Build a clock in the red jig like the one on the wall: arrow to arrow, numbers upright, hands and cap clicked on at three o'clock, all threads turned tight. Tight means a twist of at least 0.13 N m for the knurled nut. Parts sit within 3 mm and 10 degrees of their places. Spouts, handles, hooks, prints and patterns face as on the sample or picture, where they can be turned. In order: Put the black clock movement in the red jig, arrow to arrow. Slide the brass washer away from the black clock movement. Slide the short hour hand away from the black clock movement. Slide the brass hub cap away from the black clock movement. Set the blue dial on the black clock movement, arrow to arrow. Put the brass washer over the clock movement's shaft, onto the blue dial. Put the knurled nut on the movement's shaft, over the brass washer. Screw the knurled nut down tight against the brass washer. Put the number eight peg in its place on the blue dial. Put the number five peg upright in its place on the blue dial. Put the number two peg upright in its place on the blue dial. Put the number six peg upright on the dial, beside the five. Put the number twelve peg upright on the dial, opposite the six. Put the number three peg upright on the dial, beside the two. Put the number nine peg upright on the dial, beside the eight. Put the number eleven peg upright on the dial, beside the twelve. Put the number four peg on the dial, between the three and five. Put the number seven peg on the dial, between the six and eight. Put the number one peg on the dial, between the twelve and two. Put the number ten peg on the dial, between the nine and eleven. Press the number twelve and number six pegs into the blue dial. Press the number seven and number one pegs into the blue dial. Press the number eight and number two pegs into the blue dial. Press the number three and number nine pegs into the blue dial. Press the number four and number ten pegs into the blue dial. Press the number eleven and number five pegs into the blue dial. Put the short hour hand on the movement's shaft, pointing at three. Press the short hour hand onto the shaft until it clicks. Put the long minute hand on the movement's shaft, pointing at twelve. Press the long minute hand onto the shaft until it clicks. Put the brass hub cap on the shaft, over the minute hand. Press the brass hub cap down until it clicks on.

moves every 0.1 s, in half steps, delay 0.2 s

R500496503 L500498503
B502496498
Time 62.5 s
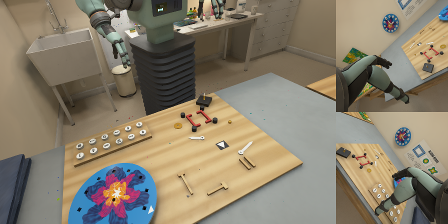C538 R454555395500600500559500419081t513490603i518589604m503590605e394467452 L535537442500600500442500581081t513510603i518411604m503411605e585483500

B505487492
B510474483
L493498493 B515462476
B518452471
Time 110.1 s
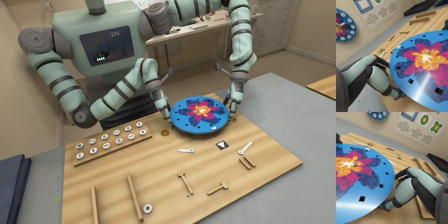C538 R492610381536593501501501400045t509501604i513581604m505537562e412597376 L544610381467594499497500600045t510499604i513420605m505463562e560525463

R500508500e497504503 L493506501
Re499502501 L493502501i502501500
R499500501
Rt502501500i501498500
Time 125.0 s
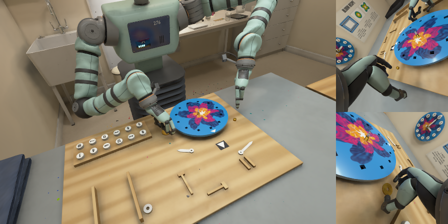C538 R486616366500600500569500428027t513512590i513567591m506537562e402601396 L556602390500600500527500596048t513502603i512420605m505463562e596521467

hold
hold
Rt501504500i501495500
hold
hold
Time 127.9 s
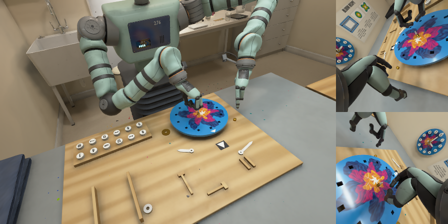C538 R513601379500600500569500428000t514529590i516545592m506537563e433596391 L556602390500600500527500596048t513502603i512420605m505463562e596521467

R499496501t500499500i499506500 L499496501
R499486501t500492501i498512500 L499484501
R497478503t500487501i498517500 L496472501
R497476503t499488501i498513500 L496470501
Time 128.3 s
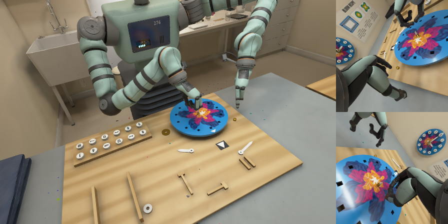C538 R513600378500600500569500428001t514529591i515549592m506537563e433596391 L556601390500600500527500596048t513502603i512420605m505463562e596520467

R497478500 L497476503
R497486500t500497499 L499484501
Rt500499499
hold
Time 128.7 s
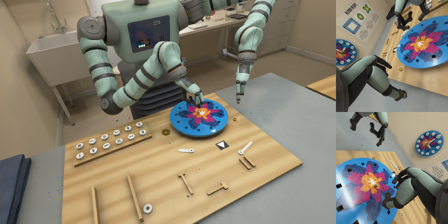C538 R513597378500600500569500428019t514518591i514561592m506537563e435595390 L556596390500600500527500596048t513502603i512420605m505463562e596518468

hold
R479496492t499495500i499505500 L496510501
R455496482 L496522501
R429496468 L499524501
R409498459t500498500 L499518501
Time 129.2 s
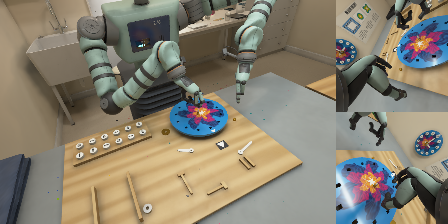C538 R511596378500600500569500428020t514517590i514562592m506537563e434595390 L556598390500600500528500596048t513502603i512420605m505463562e596518468

R402512458 L496510501
R411530461
R443546474
R478554491
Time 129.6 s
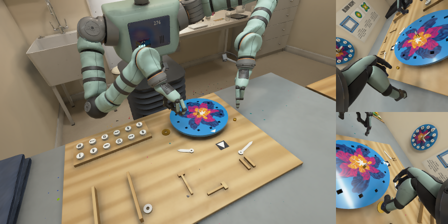C538 R491599368501600500569500428027t513512591i513566592m506537563e411598390 L556602390500600500527500596048t513502603i512420605m505463562e596521467

R494548500
R499538501
R500518503
R499504501
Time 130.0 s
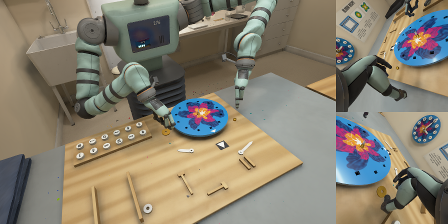C538 R486610366500600500569500428027t513512591i513566592m506537563e405601396 L556602390500600500527500596048t513502603i512420605m505463562e596521467

hold
hold
hold
hold
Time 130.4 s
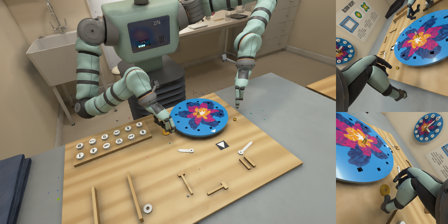C538 R486612366500600500569500428027t513512591i513566592m506537563e405601396 L556602390500600500527500596048t513502603i512420605m505463562e596521467

R501496501
hold
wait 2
R499510501
R499522501
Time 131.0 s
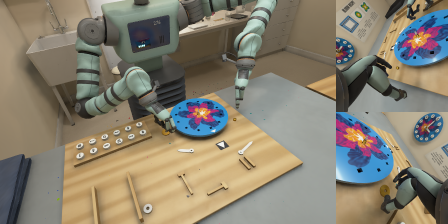C538 R486612366500600500569500428027t513512591i513566592m506537563e405601396 L556602390500600500527500596048t513502603i512420605m505463562e596521467

R497524503
R497520503
R499510501
hold
